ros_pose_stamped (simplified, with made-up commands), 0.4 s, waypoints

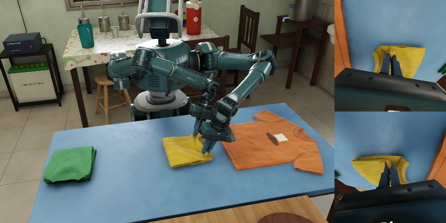R 363 77 845, 25 -34 -91, 0 94 -35, 6. L 485 79 845, -7 -33 -94, 0 -94 33, 6. Base. Camera 1347 -218 1578, -84 15 -52, 19 98 -4
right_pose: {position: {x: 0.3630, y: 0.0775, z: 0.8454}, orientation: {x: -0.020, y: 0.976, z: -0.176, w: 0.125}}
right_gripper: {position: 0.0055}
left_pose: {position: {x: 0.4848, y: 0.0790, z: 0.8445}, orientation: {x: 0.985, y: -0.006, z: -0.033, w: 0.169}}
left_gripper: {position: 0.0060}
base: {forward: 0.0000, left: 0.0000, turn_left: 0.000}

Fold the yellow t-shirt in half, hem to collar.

right_pose: {position: {x: 0.3628, y: 0.0781, z: 0.8460}, orientation: {x: -0.020, y: 0.977, z: -0.171, w: 0.123}}
right_gripper: {position: 0.0042}
left_pose: {position: {x: 0.4849, y: 0.0797, z: 0.8448}, orientation: {x: 0.986, y: -0.005, z: -0.034, w: 0.163}}
left_gripper: {position: 0.0043}
